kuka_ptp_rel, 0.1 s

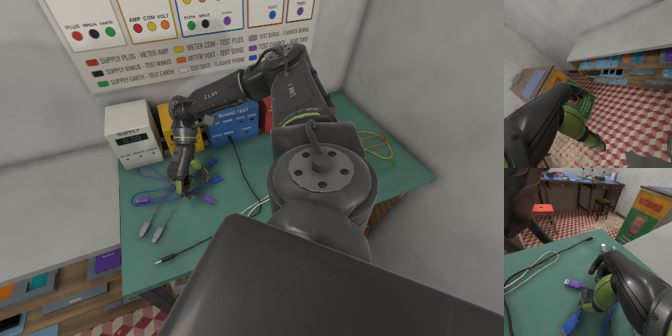R joints 80 71 -109 82 -45 77 102, 334 -361 35, -44 6 -90, 14 99 0, 18, tips 17 23 107, 17 68 108, 6 44 74, -10 40 66, -21 39 59. L joints 111 96 -87 141 82 -81 46, 332 326 259, 0 0 -100, -100 0 0, 96, tips 15 12 123, 21 -106 124, 4 -106 125, -13 -107 122, -28 -104 102. Torso joints 460. Base. Head -67 50. Camera 52 -71 575, 26 -60 -76, -92 -39 0

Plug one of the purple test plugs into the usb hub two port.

R: GRIP(16.3)
R: SET_thumb({thumb_x 0.1, thumb_y 2.4, thumb_z 0.0})
